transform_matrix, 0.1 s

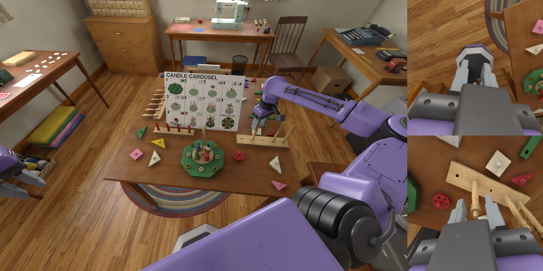R 452 -455 898, 0 0 -100, 12 -99 0, 38. L 402 329 1050, 0 0 -100, 50 -87 0, 27. Base. Camera 119 -29 1425, 56 -24 -79, -39 -92 0
right matrix: 0.993 0.117 0.001 0.452 0.117 -0.993 -0.001 -0.455 0.001 0.001 -1.000 0.898; gripper: 0.038
left matrix: 0.867 0.499 -0.005 0.402 0.499 -0.867 0.000 0.329 -0.004 -0.002 -1.000 1.050; gripper: 0.027
base: 0.000 0.000 0.000

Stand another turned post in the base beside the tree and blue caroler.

right matrix: 0.993 0.117 0.002 0.452 0.117 -0.993 0.000 -0.455 0.002 0.001 -1.000 0.898; gripper: 0.009
left matrix: 0.867 0.499 -0.005 0.403 0.499 -0.867 0.001 0.329 -0.003 -0.003 -1.000 1.050
